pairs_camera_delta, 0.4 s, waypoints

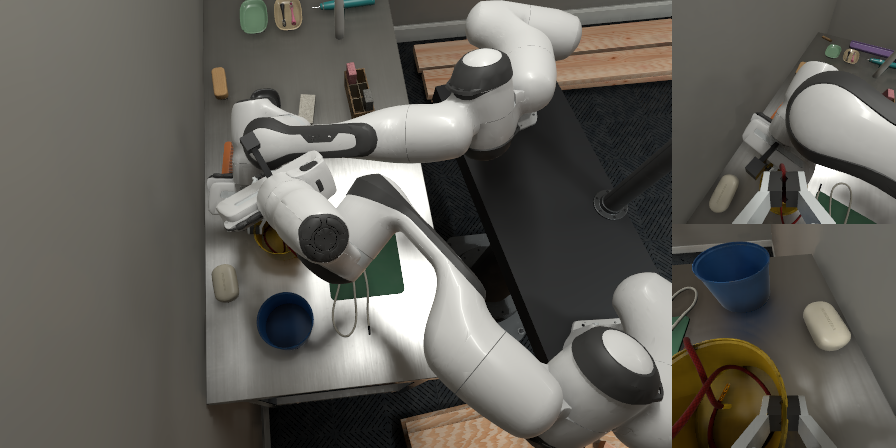R -183 10 1103, -1 96 29, -100 -2 3, 4. L -133 -82 886, -42 -36 83, 84 -51 20, 3. Camera 1087, -1 -38 -93

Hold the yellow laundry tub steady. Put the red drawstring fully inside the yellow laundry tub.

R: position x=+0 y=+0 z=+1 rotation rx=+0.0 ry=-0.5 rz=+0.2 grip=-4 | L: position x=+0 y=+14 z=+17 grip=-3
